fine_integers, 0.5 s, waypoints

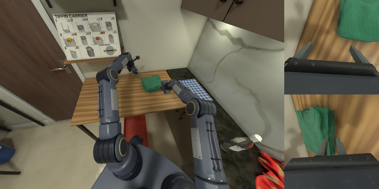R 694 190 74, 40 51 -76, -48 -60 -65, 24. L 697 467 154, 43 -9 -90, -53 -83 -17, 108. Base. Head 29 49. Camera 43 40 719, 58 32 -75, 48 -88 0
69448,18969,7422,-23232,8150,-2952,2434,69694,46733,15411,-28827,8934,-6996,10798,0,0,0,5001,8499

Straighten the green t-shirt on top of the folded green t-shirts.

69353,17133,8453,-23647,6485,-4015,3034,69696,46733,15410,-28826,8933,-6996,10798,2,-13,-5,5024,8498
